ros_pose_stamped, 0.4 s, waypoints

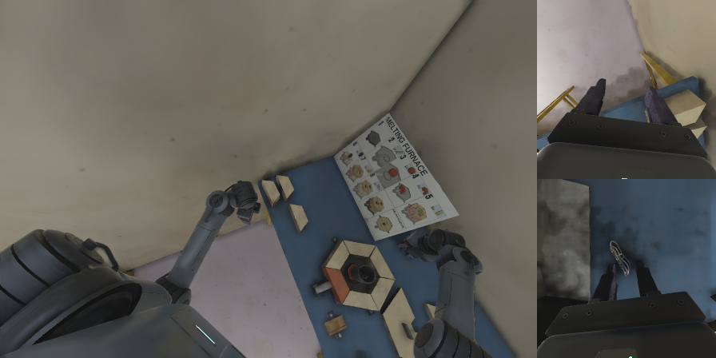R 596 -364 13, 0 0 -100, -28 -96 0, 34. L 344 223 71, 0 0 -100, 94 34 0, 70. Base. Camera 209 35 878, 34 24 -91, 58 -81 0
right_pose: {position: {x: 0.5961, y: -0.3642, z: 0.0133}, orientation: {x: -0.990, y: 0.142, z: 0.002, w: 0.001}}
right_gripper: {position: 0.0344}
left_pose: {position: {x: 0.3438, y: 0.2232, z: 0.0712}, orientation: {x: 0.575, y: 0.818, z: 0.000, w: 0.000}}
left_gripper: {position: 0.0698}
base: {forward: 0.0000, left: 0.0000, turn_left: 0.000}

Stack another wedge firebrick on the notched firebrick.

right_pose: {position: {x: 0.5970, y: -0.3644, z: 0.0130}, orientation: {x: -0.990, y: 0.138, z: 0.001, w: 0.000}}
left_pose: {position: {x: 0.3436, y: 0.2233, z: 0.0716}, orientation: {x: 0.575, y: 0.818, z: 0.000, w: 0.000}}
